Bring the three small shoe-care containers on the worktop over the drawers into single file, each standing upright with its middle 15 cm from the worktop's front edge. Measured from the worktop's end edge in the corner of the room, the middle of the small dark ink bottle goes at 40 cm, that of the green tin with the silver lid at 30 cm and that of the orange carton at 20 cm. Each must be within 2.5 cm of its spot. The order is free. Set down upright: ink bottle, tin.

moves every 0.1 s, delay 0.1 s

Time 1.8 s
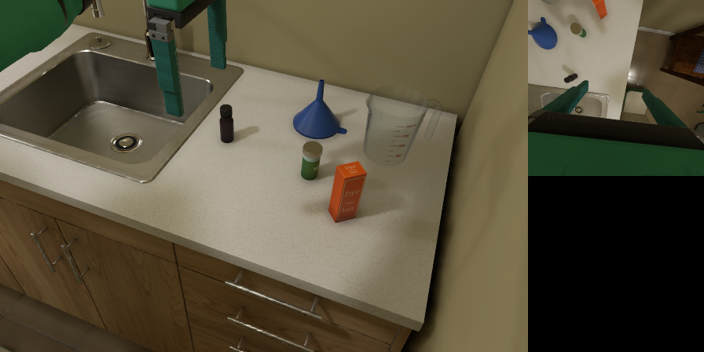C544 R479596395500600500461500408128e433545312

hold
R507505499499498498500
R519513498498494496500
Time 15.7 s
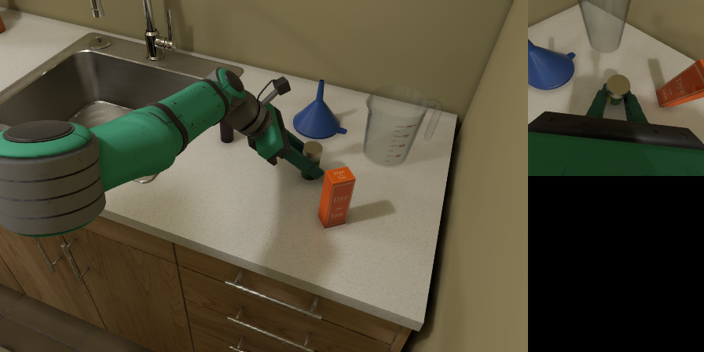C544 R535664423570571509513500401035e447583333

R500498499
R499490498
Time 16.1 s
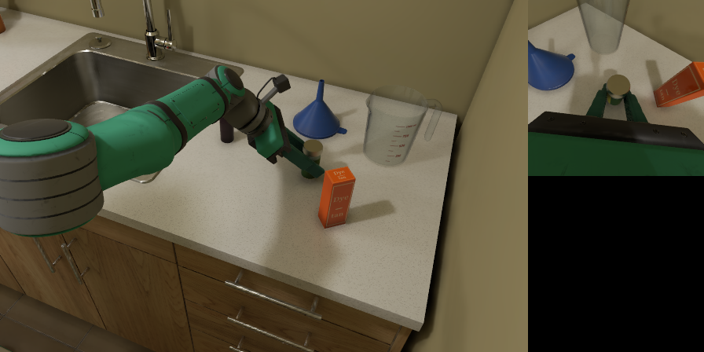C544 R534660422570571509513500401035e446580331

R478486467
R473495458
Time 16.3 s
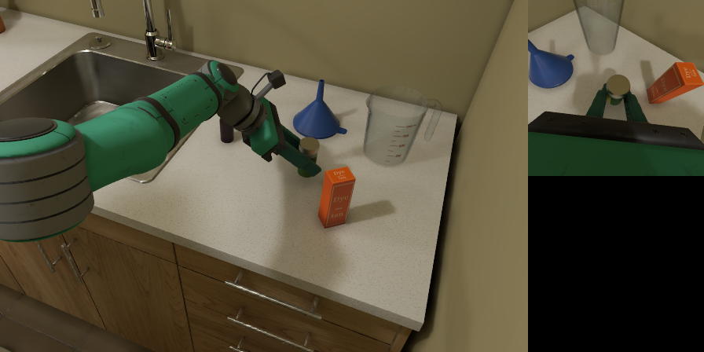C544 R531657417570571509513500401035e446578328

R472504458
R479514469
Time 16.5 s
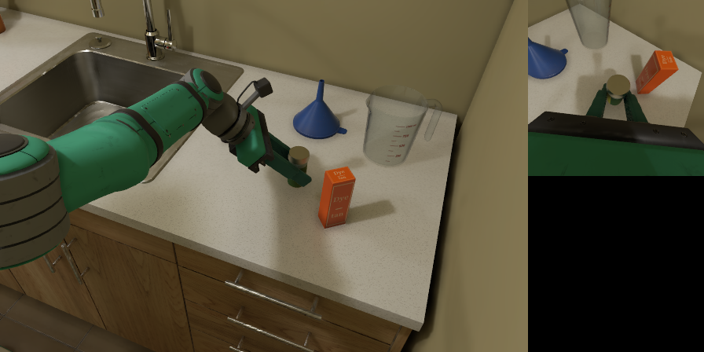C544 R525656408570571509513500401035e443575318

R489519483500500500508
R495517494
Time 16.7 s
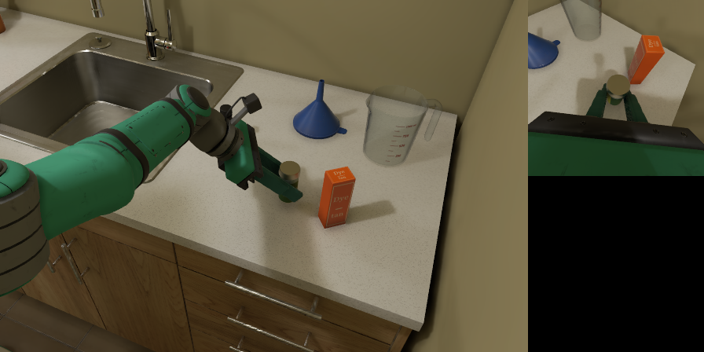C544 R521660402570571509513500401035e441575310

R497510499
R500505499
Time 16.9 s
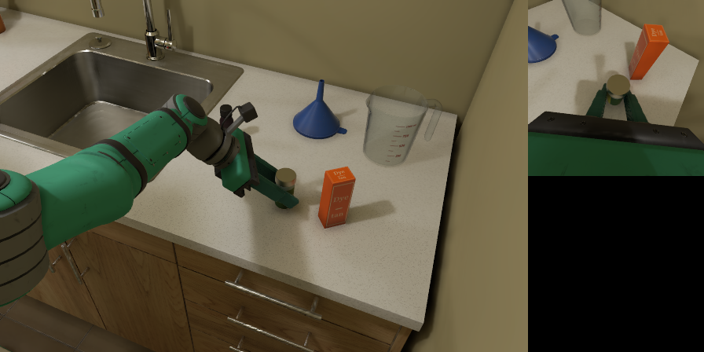C544 R520663402570571510513500401035e441578309

R502501498
hold
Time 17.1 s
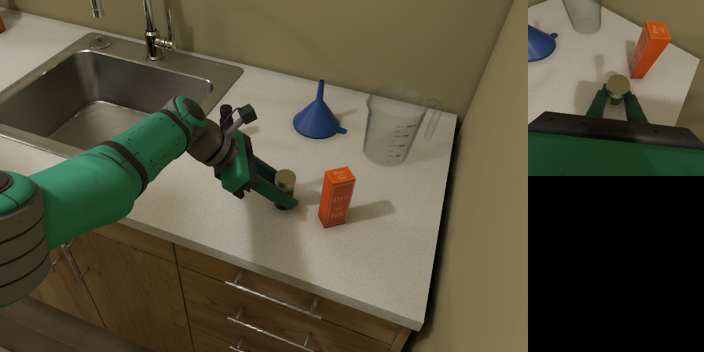C544 R520664401570571509513500401036e441578309

R500500499
hold
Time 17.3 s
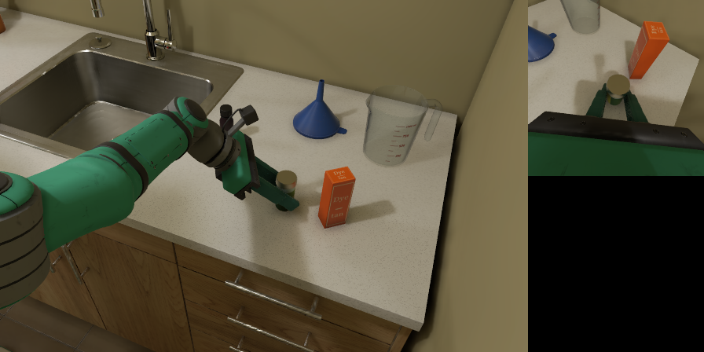C544 R520664401570571509513500401036e441578309

hold
R500500501
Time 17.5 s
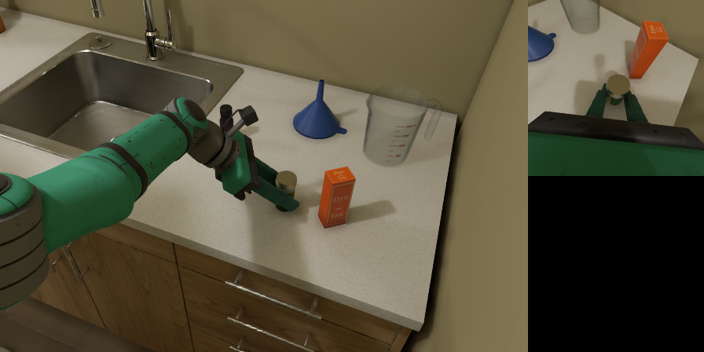C544 R520664401570571509513500401036e441578309

R500500502
hold
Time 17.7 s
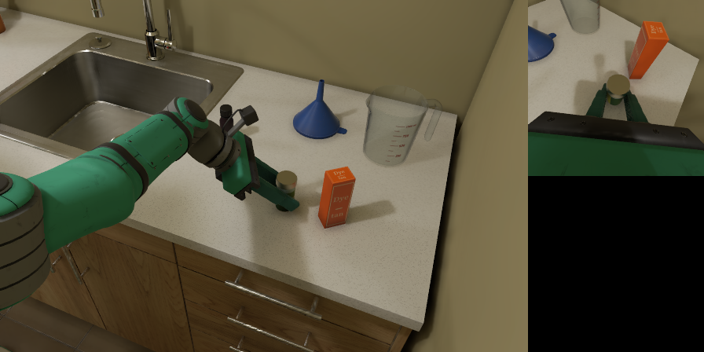C544 R521664401570571509513500401036e441578309

R499500500
hold
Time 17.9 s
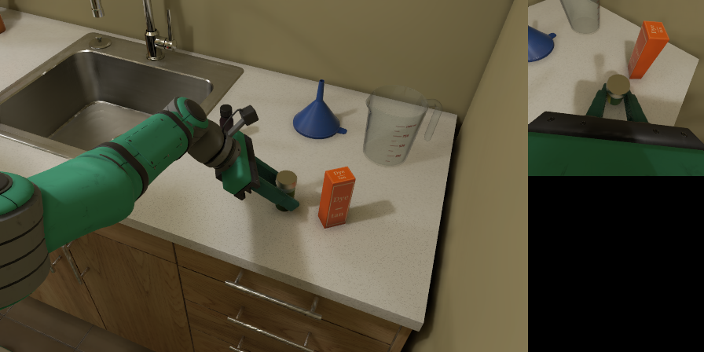C544 R520664401570571509513500401036e441579309

R500500501500500500510
R500500501500500500504
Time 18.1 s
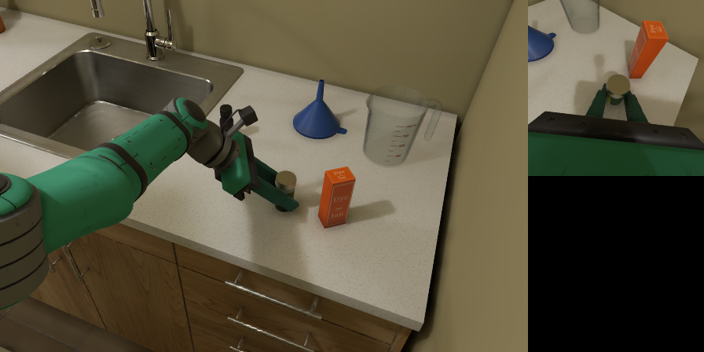C544 R520664401570571509513500401036e441579309

R500500501500500500524
hold
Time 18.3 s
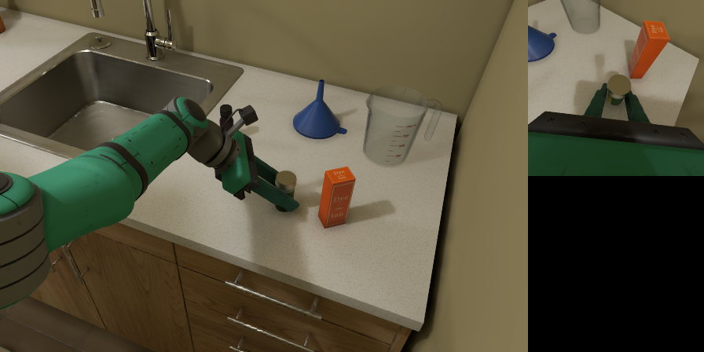C544 R520664401570571509513500401040e441579309

hold
R499499501
